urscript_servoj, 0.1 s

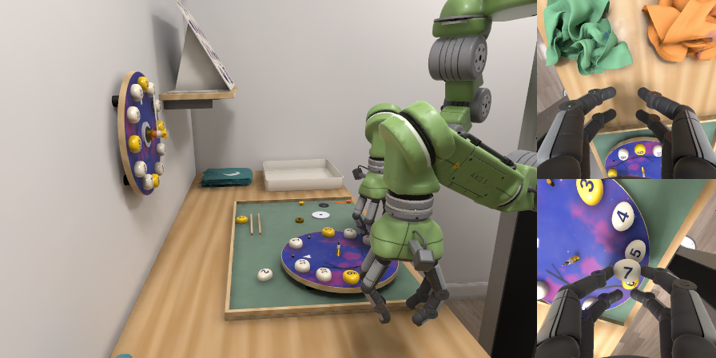R joints -38 -40 88 63 122 145 -44, 347 13 90, 0 0 -100, -91 -42 0, 34, tips 19 -23 147, 18 26 147, -18 13 144, -18 -13 144. L joints 22 -26 85 57 112 157 -100, 431 339 123, 0 0 -100, 98 -18 0, 29, tips 19 23 147, 18 -23 146, -18 -23 146, -18 22 146. Torso joints 693. Base. Camera 643 784 463, -5 -96 -29, -100 6 -2
servoj([-0.6707, -0.6967, 1.5356, 1.1031, 2.1295, 2.5317, -0.7719]) # right
rq_move(187) # right
set_thumb([0.019, -0.023, 0.147]) # right
set_index([0.018, 0.026, 0.147]) # right
set_middle([-0.018, 0.013, 0.144]) # right
set_ring([-0.018, -0.013, 0.144]) # right
servoj([0.3841, -0.4613, 1.4887, 1.0009, 1.9522, 2.7487, -1.7533]) # left
rq_move(196) # left
set_thumb([0.019, 0.023, 0.147]) # left
set_index([0.018, -0.023, 0.146]) # left
set_middle([-0.018, -0.023, 0.146]) # left
set_ring([-0.018, 0.022, 0.146]) # left
set_torso([0.693])
set_base([0.000, 0.000, 0.0000])

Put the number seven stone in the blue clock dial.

servoj([-0.7324, -0.6597, 1.5314, 1.0688, 2.1404, 2.5200, -1.1213]) # right
rq_move(217) # right
set_thumb([0.019, -0.015, 0.145]) # right
set_index([0.018, 0.014, 0.144]) # right
servoj([0.3843, -0.4601, 1.4847, 1.0032, 1.9544, 2.7467, -1.7515]) # left
set_thumb([0.019, 0.022, 0.146]) # left
set_index([0.018, -0.023, 0.147]) # left
set_middle([-0.018, -0.023, 0.147]) # left
set_base([0.000, 0.000, 0.0001])
